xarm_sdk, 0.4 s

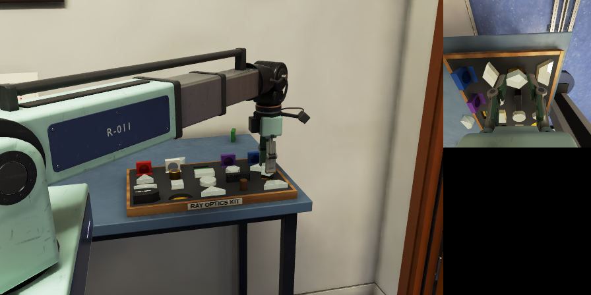R 563 485 60, 0 0 -100, -1 -100 0, 40. Base. Camera 235 -493 462, 20 92 -33, 98 -21 -2
arm.set_servo_cartesian([563.2, 485.4, 60.0, -180.0, 0.0, -0.5])
arm.set_gripper_position(351)
base.move(0.0, 0.0, 0.0)

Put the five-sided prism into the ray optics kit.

arm.set_servo_cartesian([563.7, 485.2, 54.4, -180.0, 0.0, -0.5])
arm.set_gripper_position(2)
base.move(-0.1, 0.1, 0.0)
